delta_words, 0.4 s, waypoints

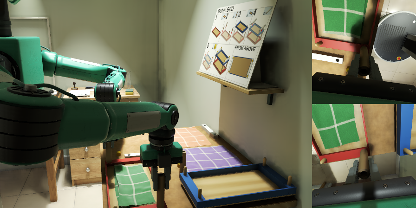R 16 417 652, 0 100 -1, 98 0 22, 22. L -183 418 927, -1 100 0, -98 0 -21, 21. Base. Camera 518, 0 26 96, 100 0 0

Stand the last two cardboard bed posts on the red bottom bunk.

R down 2 tipaway 1 tipleft 1 open 23 L down 2 away 1 tipaway 0 open 24 B500500500
